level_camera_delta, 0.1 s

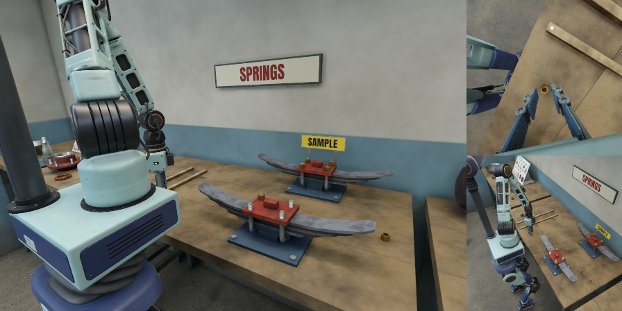R -262 384 773, 1 100 -1, -17 1 98, 33. Base. Camera 431, -2 29 96, 100 6 0

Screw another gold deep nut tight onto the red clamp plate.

R500517500500495501500 B500500500
